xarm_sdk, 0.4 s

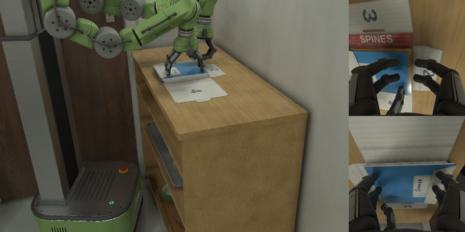R 480 11 42, -9 24 -97, -94 -33 1, 123, tips 18 -68 146, 18 71 145, -18 68 147, -18 -68 147. L 532 127 41, -14 -11 -98, 95 27 -16, 27, tips 18 22 131, 18 -21 130, -18 -22 131, -18 22 131. Base. Camera 591 -1445 545, -10 89 -44, 99 9 -5
right.set_servo_cartesian([480.0, 11.3, 42.0, 179.6, 14.7, -70.9])
right.set_gripper_position(826)
right.move_thumb(18.4, -68.1, 146.4)
right.move_index(18.4, 70.5, 145.4)
right.move_middle(-18.4, 67.6, 146.9)
right.move_ring(-18.4, -68.5, 147.0)
left.set_servo_cartesian([532.0, 127.0, 41.5, -170.6, 3.6, 106.7])
left.set_gripper_position(184)
left.move_thumb(18.2, 21.9, 130.8)
left.move_index(18.4, -21.4, 130.4)
left.move_middle(-18.4, -21.9, 130.9)
left.move_ring(-18.4, 21.6, 130.6)
base.move(0.0, 0.0, 0.0)

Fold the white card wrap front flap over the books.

right.set_servo_cartesian([483.9, 12.9, 37.4, 179.9, 14.9, -70.5])
right.set_gripper_position(715)
right.move_thumb(18.6, -66.4, 147.0)
right.move_index(18.4, 57.3, 149.6)
right.move_middle(-18.4, 68.4, 147.2)
right.move_ring(-18.4, -68.4, 147.1)
left.set_servo_cartesian([598.6, 153.0, 35.1, -175.0, 0.2, 101.5])
left.set_gripper_position(182)
left.move_thumb(18.2, 22.3, 130.8)
left.move_index(18.4, -20.9, 130.8)
left.move_middle(-18.4, -20.7, 131.0)
left.move_ring(-18.4, 20.7, 130.7)
base.move(0.0, -0.1, 0.0)
